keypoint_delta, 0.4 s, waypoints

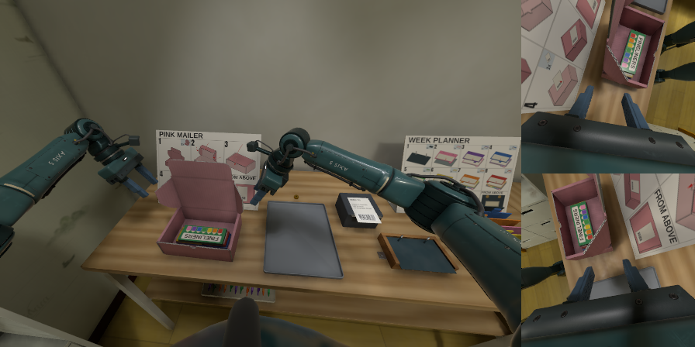R -13 392 402, -46 89 7, 15 0 99, 52. L -359 391 433, 47 88 -2, -2 -1 -100, 52. Base. Head -4 38. Camera 570, 0 61 79, 100 0 0

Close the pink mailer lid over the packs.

R504500506502500495493499496 L498501507497500495506499494 B500500500
